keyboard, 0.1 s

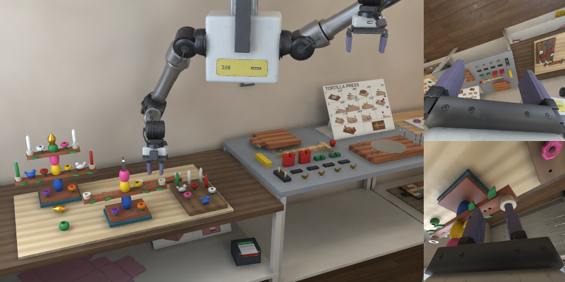R -228 857 1730, -1 98 -22, 100 0 -6, 37. L 500 318 1548, 0 100 0, -99 0 11, 94. Base. Camera 1037, 0 39 92, 100 0 0

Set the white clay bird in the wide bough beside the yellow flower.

R> d6 w5 i1 q7
